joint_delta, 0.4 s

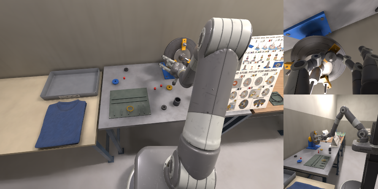R joints 10 37 -4 119 139 51 116, 756 -79 1044, 90 10 -43, 8 92 38, 34, tips 0 -29 175, 30 95 176, 0 28 177, -30 97 176. Torso joints 834. Base. Head 0 54. Camera 13 157 1694, 59 0 -81, 0 -100 0

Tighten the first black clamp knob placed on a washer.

R591498601496526462851486t500505499i500500499m500487496r500498501 T499 B500500500
